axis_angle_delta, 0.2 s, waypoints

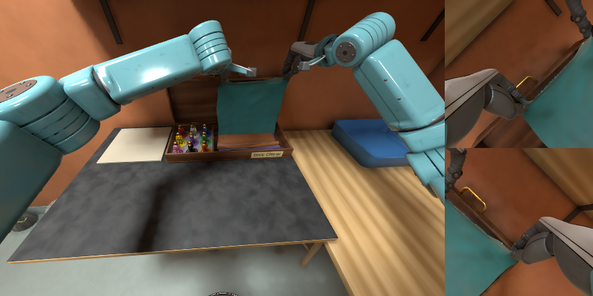R 703 -244 268, 51 7 -86, 85 13 51, 0, tips 15 42 124, 21 49 125, 4 50 125. L 700 -37 258, 51 -7 -86, -85 11 -51, 0, tips 15 -39 124, 20 -51 125, 5 -50 123. Base. Head -3 43. Camera 185 -4 427, 73 -4 -68, -5 -100 0

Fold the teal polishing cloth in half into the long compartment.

right position: -0.7 0.0 -1.5; rotation: 0.09 1.00 -0.01 1.0; thumb: 0.2 1.7 -0.7; index: -0.2 -1.2 -0.5; middle: 0.0 -0.5 -0.3
left position: -0.8 0.0 -1.4; rotation: 0.24 0.97 0.00 1.3; thumb: 0.2 -1.4 -0.5; index: 0.0 1.1 -0.5; middle: 0.0 0.1 0.0
base: 0.0 0.0 0.0
head: 0.0 -0.1
